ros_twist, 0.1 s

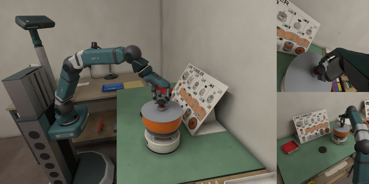R 637 -297 238, 0 0 -100, 88 -48 0, 13, tips 6 27 125, 24 68 126, 7 43 70. Camera 519 -873 575, 3 90 -44, 99 -7 -8

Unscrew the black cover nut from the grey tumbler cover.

twist: {linear: {x: 0.000, y: 0.000, z: 0.000}, angular: {x: 0.00, y: 0.00, z: 0.00}}
gripper: {position: 0.000}
thumb: {thumb_x: -0.009, thumb_y: 0.011, thumb_z: 0.002}
index: {index_x: 0.008, index_y: -0.011, index_z: 0.000}
middle: {middle_x: 0.000, middle_y: 0.000, middle_z: 0.000}
